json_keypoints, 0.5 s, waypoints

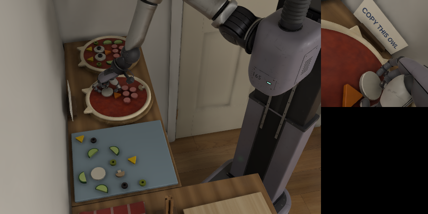R 388 -483 18, 1 0 -100, 76 -64 1, 32, tips 13 8 92, 13 70 92, 5 37 62, -8 34 55. Base. Camera 929 390 987, -48 -50 -72, -73 68 1
{"arm": {"points": [386.9, -482.8, 138.4, 367.5, -466.3, 18.3, 407.5, -500.1, 18.6], "thumb": [12.6, 8.5, 91.5], "index": [12.8, 70.1, 92.4], "middle": [5.3, 36.7, 61.7], "ring": [-8.2, 33.8, 54.5]}, "base": [0.0, 0.0, 0.000]}

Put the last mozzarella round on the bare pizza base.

{"arm": {"points": [398.6, -469.8, 164.4, 379.4, -452.7, 44.2, 419.1, -487.4, 44.5], "thumb": [12.6, 8.4, 91.6], "index": [12.6, 70.3, 92.6], "middle": [5.4, 36.9, 62.3], "ring": [-8.2, 33.8, 55.5]}, "base": [0.1, 0.0, 0.000]}
